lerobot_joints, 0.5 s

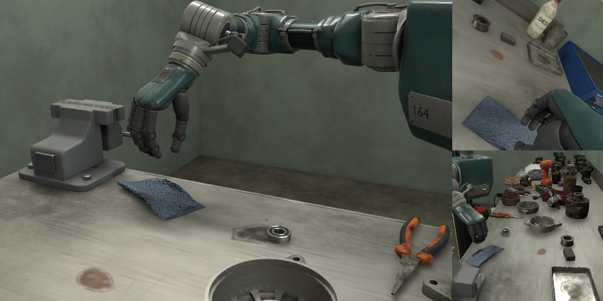R joints 84 73 -78 126 -108 64 -146, 484 -191 83, 2 1 -100, 92 38 2, 24, tips 15 27 124, 21 66 125, 4 67 125, -13 67 121, -28 69 109. Torso joints 648. Camera 627 507 327, -32 -89 -33, -94 34 0
{"j1.pos": 84.1, "j2.pos": 72.9, "j3.pos": -77.8, "j4.pos": 125.5, "j5.pos": -107.8, "j6.pos": 63.5, "j7.pos": -146.1, "grip.pos": 25, "thumb_x.pos": 15.1, "thumb_y.pos": 27.3, "thumb_z.pos": 124.5, "index_x.pos": 21.1, "index_y.pos": 66.1, "index_z.pos": 125.1, "middle_x.pos": 3.8, "middle_y.pos": 66.6, "middle_z.pos": 125.0, "ring_x.pos": -12.7, "ring_y.pos": 66.7, "ring_z.pos": 121.2, "little_x.pos": -27.6, "little_y.pos": 69.1, "little_z.pos": 109.3, "t1.pos": 648.3}

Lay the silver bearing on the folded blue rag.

{"j1.pos": 86.4, "j2.pos": 72.0, "j3.pos": -78.9, "j4.pos": 124.7, "j5.pos": -106.5, "j6.pos": 65.2, "j7.pos": -146.0, "grip.pos": 25, "thumb_x.pos": 15.2, "thumb_y.pos": 26.8, "thumb_z.pos": 124.5, "index_x.pos": 21.0, "index_y.pos": 66.2, "index_z.pos": 125.0, "middle_x.pos": 3.8, "middle_y.pos": 66.6, "middle_z.pos": 125.0, "ring_x.pos": -12.7, "ring_y.pos": 66.7, "ring_z.pos": 121.2, "little_x.pos": -27.6, "little_y.pos": 68.4, "little_z.pos": 109.3, "t1.pos": 647.4}
